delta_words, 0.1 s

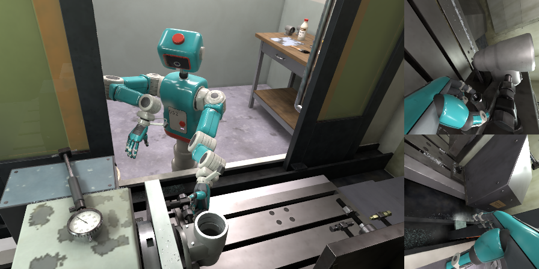R -170 588 735, 0 100 0, -45 0 -89, 63, tips 10 -8 81, 14 69 82, 3 70 83, -8 70 80, -19 69 68. L 6 516 423, -66 -21 -72, -36 -75 55, 19, tips 10 -11 82, 10 -50 83, 4 -28 48, -7 -27 43, -14 -26 39. Camera 1568, 4 57 82, 100 -7 0

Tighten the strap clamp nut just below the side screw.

R right 0 tipaway 0 L right 0 close 11t500492500i500507500m500500500r500500500l501500500
